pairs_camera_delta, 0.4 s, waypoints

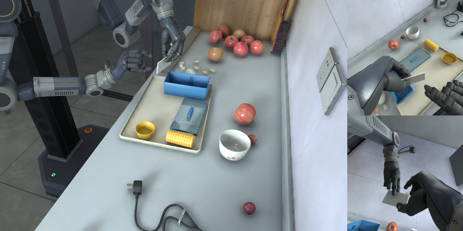R -91 -196 904, 99 2 14, 12 -64 -76, 27, tips 15 18 124, 15 76 125, 7 43 75, -10 40 66, -22 39 60. L -23 -214 903, -29 82 50, -85 -46 26, 0, tips 14 -40 125, 25 -54 126, 7 -55 125, -10 -42 56, -22 -42 51. Base. Camera 624, 3 -75 -66

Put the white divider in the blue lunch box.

R: position x=-2 y=+41 z=-48 rotation rx=+5.4 ry=-6.2 rz=+10.9 grip=+1 thumb thumb_x=+0 thumb_y=+0 thumb_z=+0 index index_x=+0 index_y=+0 index_z=+0 middle middle_x=+0 middle_y=+0 middle_z=+0 ring ring_x=+0 ring_y=+1 ring_z=-1 little little_x=+0 little_y=+0 little_z=+0 | L: position x=+18 y=+2 z=+15 thumb thumb_x=+3 thumb_y=-13 thumb_z=-4 index index_x=-2 index_y=+7 index_z=-2 middle middle_x=+0 middle_y=+5 middle_z=-2 ring ring_x=+0 ring_y=-1 ring_z=+0 little little_x=+0 little_y=+0 little_z=+0 | base forward=+0 left=+0 turn_left=+0.0
